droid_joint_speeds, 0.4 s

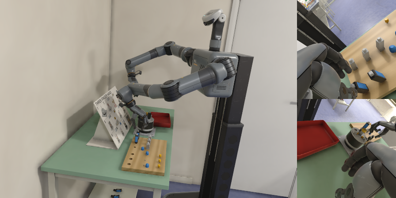R joints 57 93 -82 82 141 -76 -115, 428 -479 170, -1 0 -100, -18 98 0, 36, tips 17 20 123, 26 73 125, 6 73 124, -13 40 66. L joints 64 18 -74 73 96 -104 -128, 462 4 101, 0 0 -100, 96 -28 0, 31, tips 17 -23 124, 26 -71 125, 6 -70 125, -13 -41 67. Torso joints 760. Base. Camera 692 1313 679, -20 -94 -29, -98 18 8

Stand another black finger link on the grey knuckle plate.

[0.00, 0.00, 0.00, 0.00, 0.00, 0.00, 0.00, 0.63, 0.000, 0.000, 0.000, 0.000, 0.000, 0.000, 0.000, 0.000, 0.000, 0.000, 0.000, 0.000, -0.04, -0.10, -0.05, -0.18, -0.06, 0.05, -0.07, 0.68, 0.000, 0.000, 0.000, 0.000, 0.000, 0.000, 0.000, 0.000, 0.000, 0.000, 0.000, 0.000, 0.000, 0.000, 0.000, 0.000]
